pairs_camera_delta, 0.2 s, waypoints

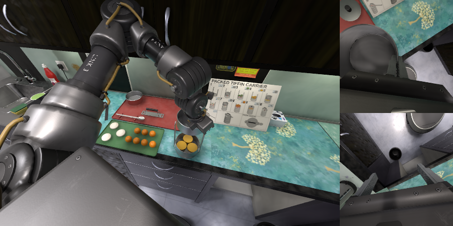R 606 317 156, 0 72 69, -84 -38 39, 110. L 137 66 524, 37 49 79, 53 59 -61, 4. Base. Head 33 44. Camera 664, 0 -72 -69

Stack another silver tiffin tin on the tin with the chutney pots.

R: position x=-1 y=-1 z=+0 | L: position x=+0 y=+24 z=+23 rotation rx=+0.1 ry=+0.0 rz=+0.0 grip=-4 | base forward=+0 left=+0 turn_left=+0.0
